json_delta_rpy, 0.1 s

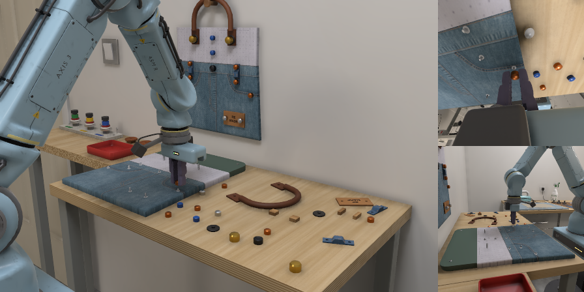R 505 29 45, 0 0 -100, -1 -100 0, 12. Camera -172 -667 393, 74 62 -27, 64 -77 -1

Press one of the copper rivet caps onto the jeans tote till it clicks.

{"arm": {"position": {"x": 0.3, "y": -0.3, "z": -3.4}, "grip": 0.00}}
